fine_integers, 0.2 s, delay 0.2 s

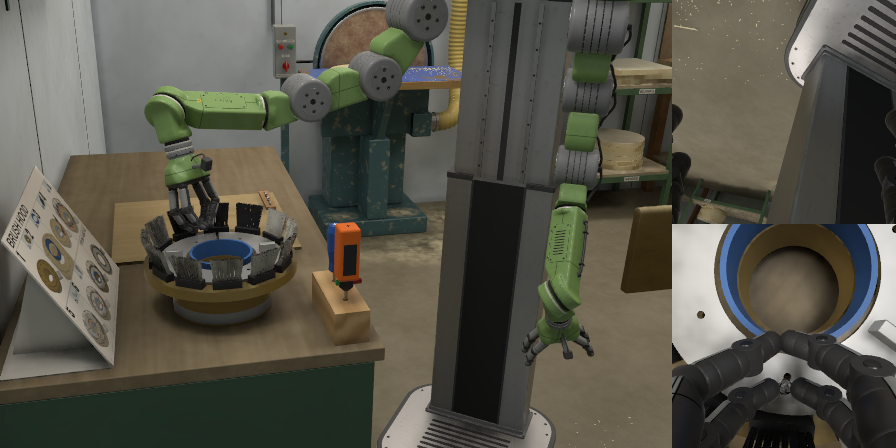R 526 -504 997, 8 33 -94, 97 -24 0, 0, tips 18 -8 146, 18 5 146, -18 12 146, -18 -11 146. L 88 215 643, -53 0 -85, 36 -90 -23, 126, tips 18 74 147, 18 -74 147, -18 -74 147, -18 74 147. Base. Camera 1703 363 1577, -84 -39 -37, -43 90 2
52630,-50364,99683,-22861,-17826,-4053,0,1815,-797,14602,1842,497,14606,-1842,1164,14645,-1842,-1097,14649,8804,21461,64289,-28316,-6422,8137,12610,1842,7400,14657,1842,-7406,14654,-1842,-7405,14655,-1842,7407,14654,0,0,0

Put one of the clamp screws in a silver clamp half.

52773,-50422,97711,-22859,-17824,-4070,0,1814,-545,14505,1842,113,14431,-1842,561,14437,-1842,-504,14443,8816,21445,64293,-28319,-6422,8133,12610,1842,7401,14657,1842,-7408,14653,-1842,-7408,14653,-1842,7409,14653,5,1,-1
